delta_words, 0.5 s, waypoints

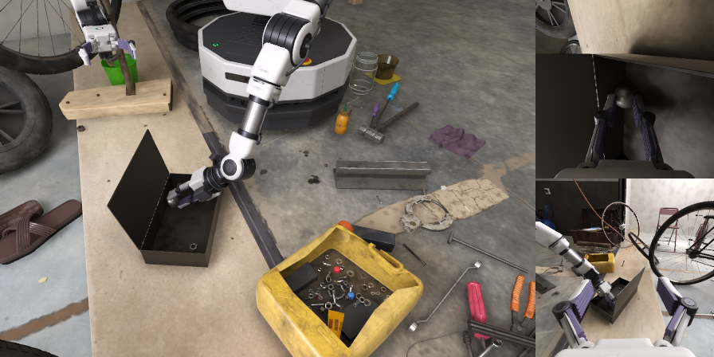R -369 360 784, 50 7 -86, -86 -7 -50, 96. L -232 683 625, -78 62 7, 62 79 -5, 27. Camera 713, 1 69 72, 100 -2 0

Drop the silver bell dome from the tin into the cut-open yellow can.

R right 0 tipaway 0 L left 6 down 2 away 2 ccw 1 tipleft 2 close 3
